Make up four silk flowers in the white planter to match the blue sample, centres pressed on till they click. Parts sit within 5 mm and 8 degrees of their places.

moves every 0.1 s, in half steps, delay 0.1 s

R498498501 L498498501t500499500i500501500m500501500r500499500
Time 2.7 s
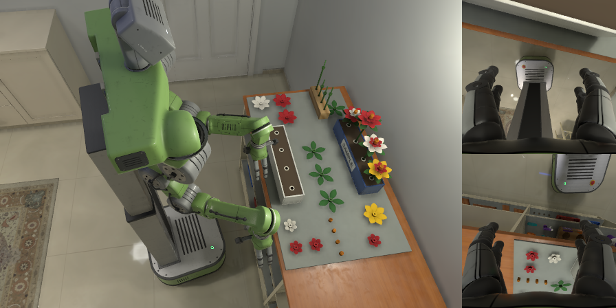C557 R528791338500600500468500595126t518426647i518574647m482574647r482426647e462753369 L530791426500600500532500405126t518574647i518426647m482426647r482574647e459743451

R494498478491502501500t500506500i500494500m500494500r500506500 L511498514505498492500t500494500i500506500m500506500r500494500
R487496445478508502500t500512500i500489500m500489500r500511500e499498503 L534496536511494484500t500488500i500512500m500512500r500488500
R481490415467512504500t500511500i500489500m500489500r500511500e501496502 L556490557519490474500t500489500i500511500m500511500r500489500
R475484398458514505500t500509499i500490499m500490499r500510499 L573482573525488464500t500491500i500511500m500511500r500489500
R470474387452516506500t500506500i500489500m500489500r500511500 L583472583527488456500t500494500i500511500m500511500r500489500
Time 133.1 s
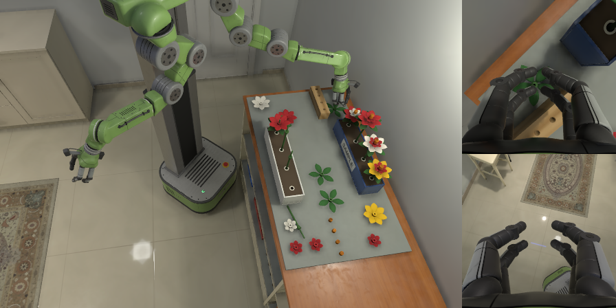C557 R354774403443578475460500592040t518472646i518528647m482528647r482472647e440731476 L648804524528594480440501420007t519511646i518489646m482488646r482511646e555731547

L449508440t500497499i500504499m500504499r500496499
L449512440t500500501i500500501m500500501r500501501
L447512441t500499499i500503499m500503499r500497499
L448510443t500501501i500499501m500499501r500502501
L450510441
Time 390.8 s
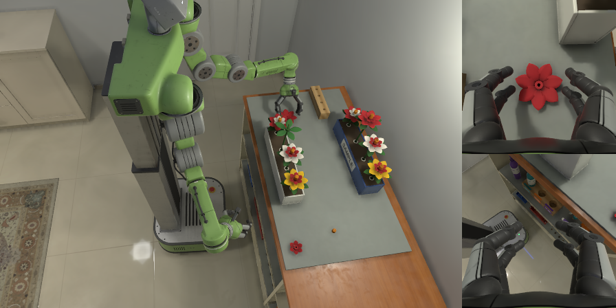C557 R511801364535578552583500445053t518466647i518535647m482534647r482466647e464744404 L580813515505582443400500491084t518550647i518450647m482450646r482550647e508744520

hold
L497512499
L497524499
L498524501
L498514501
L497506499
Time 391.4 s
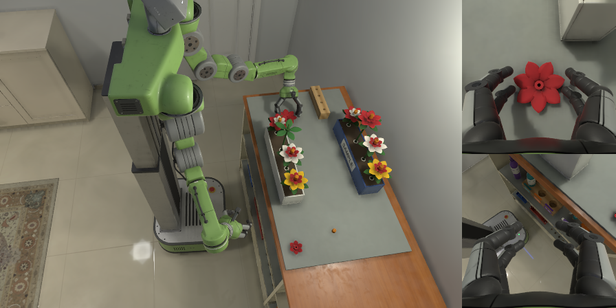C557 R512801364535578552583500445053t518466647i518535647m482534647r482466647e464744404 L580816515505582443400500491084t518550647i518450647m482450646r482550647e509744521

hold
hold
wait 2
L498500501t500492500i500506500m500506500r500495500
L498502501t500487500i500511500m500512500r500489500
Li500512500m500512500r500488500
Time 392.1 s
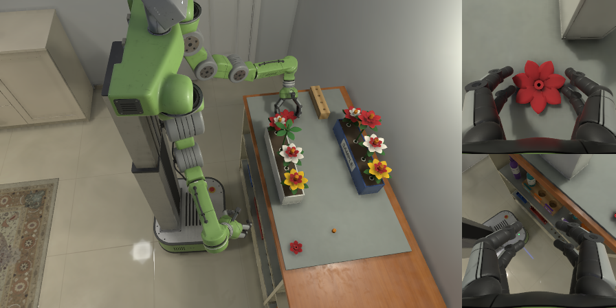C557 R512801364535578552583500445053t518466647i518535647m482534647r482466647e464744404 L580818515505582443400500491081t518548647i518451647m482451646r482549647e509745521

Lt500499500i500505500m500505500r500495500
Lm500504500
Lt500503500
hold
L499496498
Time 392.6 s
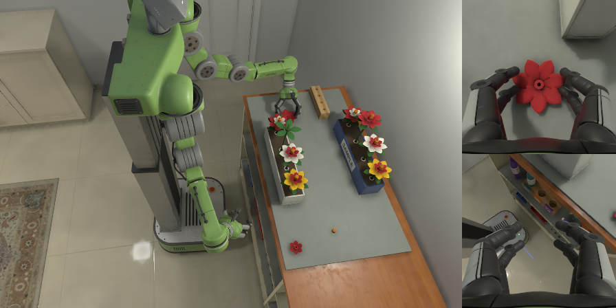C557 R512801364535578552583500445053t518466647i518535647m482534647r482466647e464744404 L580818515505582443400500491065t518541647i518460647m482457646r482544647e509745521

L499482498
L497464499
L497438499
L493416497
L492400495
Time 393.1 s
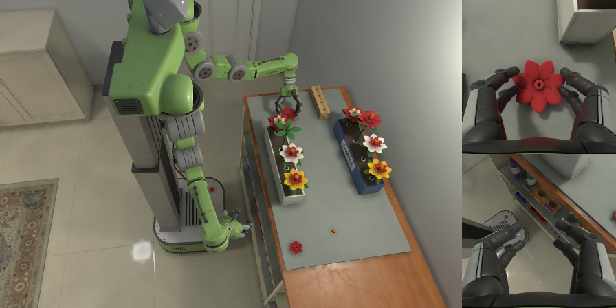C557 R512801364534578552583500445053t518466647i518535647m482534647r482466647e464744404 L580811515506582444400500491065t518542647i518460646m482457646r482544647e507743520

L489396490
L489396474498498501500
L488400458498496501500
L487406445498494501500
L486410436498490501500
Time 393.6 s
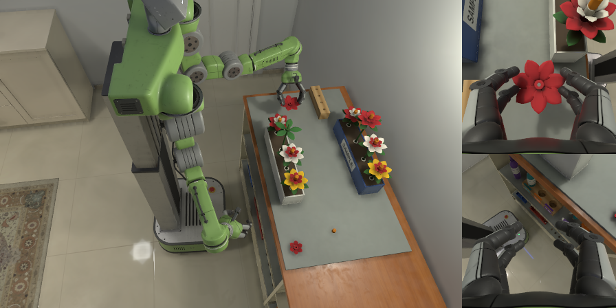C557 R512801364534578552583500445053t518466647i518535647m482534647r482466647e464744404 L578787511507583444401501489065t518542647i518460646m482457646r482544647e502736516

L487414428498490501500
L486418427497490502500
L487420426497490502500
L486420424498490501500
L484424421498490501500
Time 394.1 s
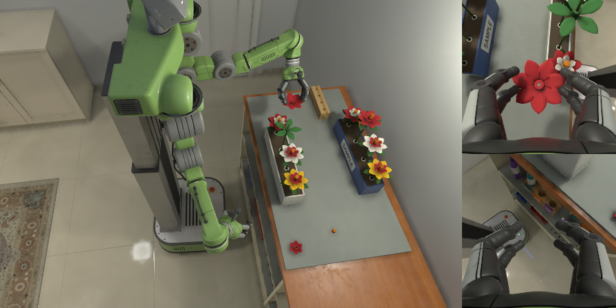C557 R511801364534578552583500445053t518466647i518535647m482534647r482466647e464744404 L575762492513582445402501478065t518542647i518460646m482457646r482544647e494729508

L482432417498488501500
L477446409498486501500
L472462405498484501500
L470484406498484501500
L472500412497484499500
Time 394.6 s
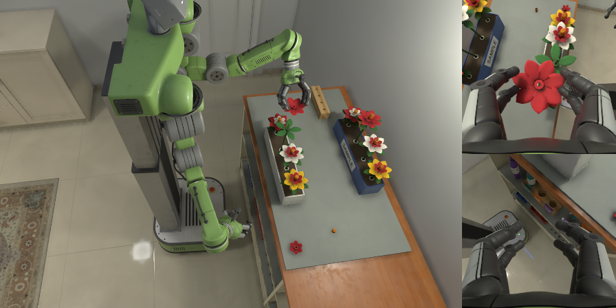C557 R512801364534578552583500445053t518466647i518535647m482534647r482466647e464744404 L570747469519583447406501466065t518542647i518460646m482457646r482544647e488727500

L476512435497488499500
L485516460500494500500
L491510482500498500500
hold
hold
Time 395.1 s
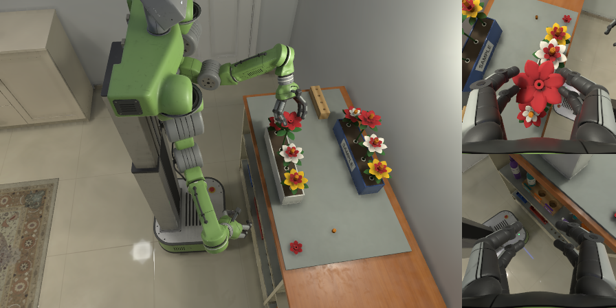C557 R511801364535578552583500445053t518466647i518535647m482534647r482466647e464744404 L566749453524583449409501458065t518542647i518460646m482457646r482544647e482731496

hold
L498500501
hold
hold
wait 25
L495500503
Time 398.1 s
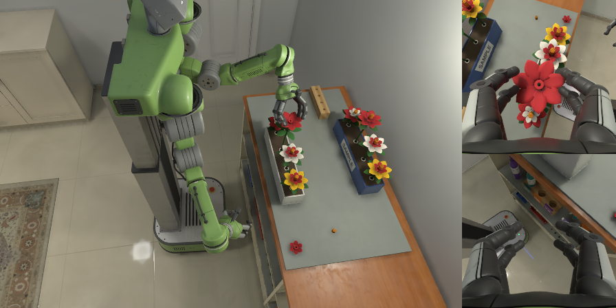C557 R512801364535578552583500445053t518466647i518535647m482534647r482466647e464744404 L566749453524582449409500458065t518542647i518460646m482457646r482544647e482731496

L493502504
L495504503
L497504502
L498508501
L497512499
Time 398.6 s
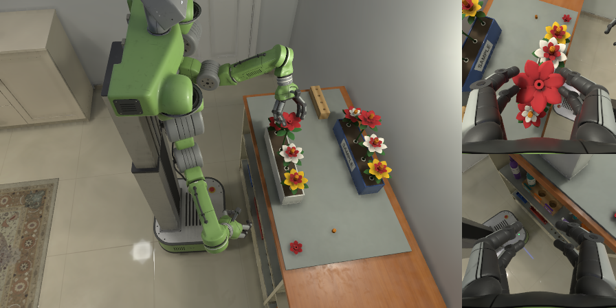C557 R512801364535578552583500445053t518466647i518535647m482534647r482466647e464744404 L565750454524582449409500458065t518542647i518460646m482457646r482544647e481732496

L496516498
L495520496
L494524494
L494524494
L492520495
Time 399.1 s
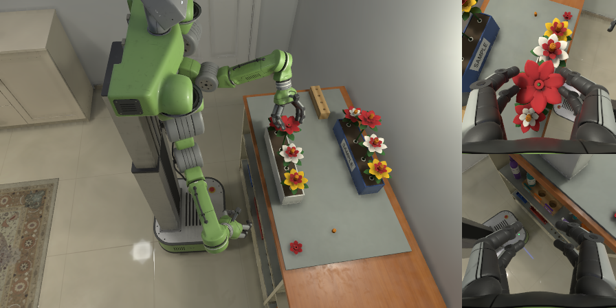C557 R512801364535578552583500445053t518466647i518535647m482534647r482466647e464744404 L565755453524582449409500458065t518542647i518460646m482457646r482544647e480734496

L495516496
Le508536498
hold
Le506522499
Le504516500
